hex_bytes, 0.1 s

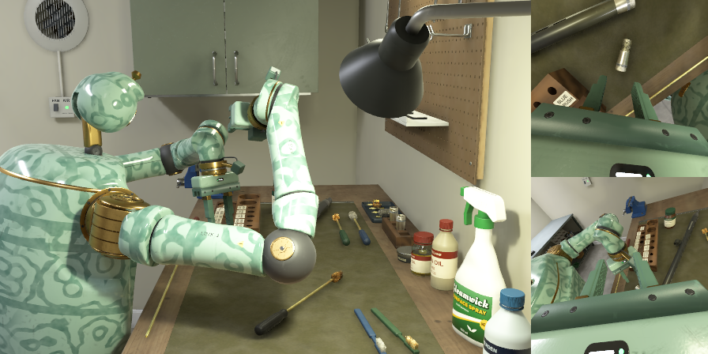R -50 147 1239, -35 33 88, 94 14 32, 43. L -116 394 1358, 11 98 -14, -81 1 -59, 41. Base. Camera 1397, 0 20 98, 100 1 0

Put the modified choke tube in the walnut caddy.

7D874D6F882985E82C9BD83E805825800800800A12800800800
